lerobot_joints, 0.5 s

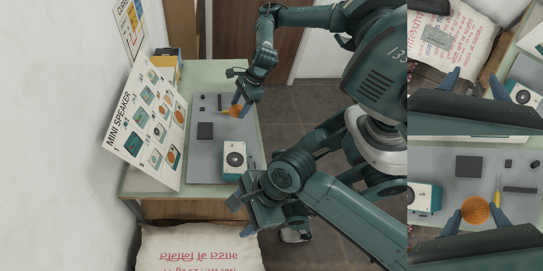R joints 75 36 -85 119 -119 84 65, 428 -83 919, 30 10 -95, 30 -95 0, 63. L joints 93 72 -95 118 -107 78 63, 453 328 971, 32 7 -95, 24 -97 1, 66. Torso joints 400. Base. Camera 517 496 1489, 5 -62 -78, -100 -4 -3
{"right_j1.pos": 75.0, "right_j2.pos": 36.3, "right_j3.pos": -85.1, "right_j4.pos": 118.9, "right_j5.pos": -119.2, "right_j6.pos": 84.3, "right_j7.pos": 64.7, "right_grip.pos": 58, "left_j1.pos": 93.0, "left_j2.pos": 71.8, "left_j3.pos": -94.9, "left_j4.pos": 118.3, "left_j5.pos": -106.8, "left_j6.pos": 78.3, "left_j7.pos": 62.8, "left_grip.pos": 60, "t1.pos": 399.8, "forward.pos": 0.0, "left.pos": 0.0, "turn_left.pos": 0.0}

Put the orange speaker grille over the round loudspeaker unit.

{"right_j1.pos": 77.3, "right_j2.pos": 14.4, "right_j3.pos": -84.7, "right_j4.pos": 102.6, "right_j5.pos": -116.9, "right_j6.pos": 83.1, "right_j7.pos": 54.5, "right_grip.pos": 49, "left_j1.pos": 93.0, "left_j2.pos": 71.8, "left_j3.pos": -94.9, "left_j4.pos": 118.4, "left_j5.pos": -106.8, "left_j6.pos": 78.3, "left_j7.pos": 62.8, "left_grip.pos": 60, "t1.pos": 399.9, "forward.pos": -0.2, "left.pos": 0.0, "turn_left.pos": 0.0}
